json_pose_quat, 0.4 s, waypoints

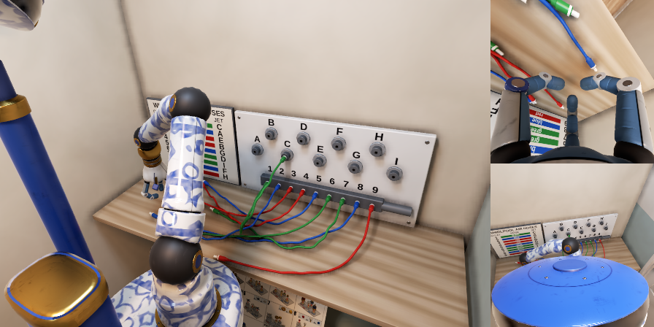R 379 374 988, 12 11 -99, -22 97 8, 26, tips 0 -21 133, 19 11 133, -18 10 132. Base. Camera -284 -413 1655, 73 46 -50, 49 -87 -7
{"arm": {"position": [0.379, 0.374, 0.988], "rotation": [0.064, -0.111, 0.991, 0.046], "gripper": 0.026, "thumb": [0.000, -0.021, 0.133], "index": [0.019, 0.011, 0.133], "middle": [-0.018, 0.010, 0.132]}, "base": [0.000, 0.000, 0.000]}

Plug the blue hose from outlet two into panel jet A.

{"arm": {"position": [0.366, 0.398, 0.960], "rotation": [0.063, -0.176, 0.981, 0.054], "thumb": [0.000, -0.022, 0.133], "index": [0.018, 0.011, 0.133]}}
